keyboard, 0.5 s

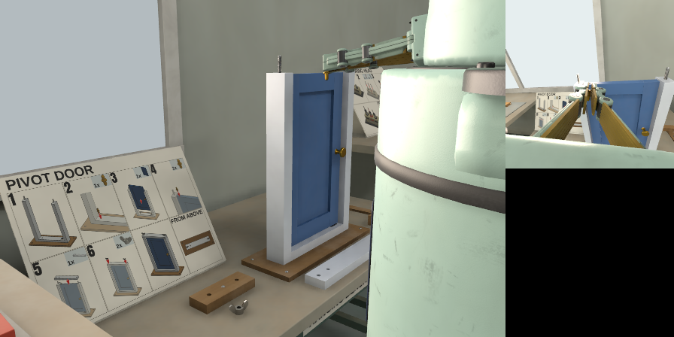R 170 -5 933, -86 15 49, 51 26 82, 6. Base. Camera 455, 0 23 97, 100 1 0

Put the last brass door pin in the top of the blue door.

> a35 r40 w19 i14 q6 x6
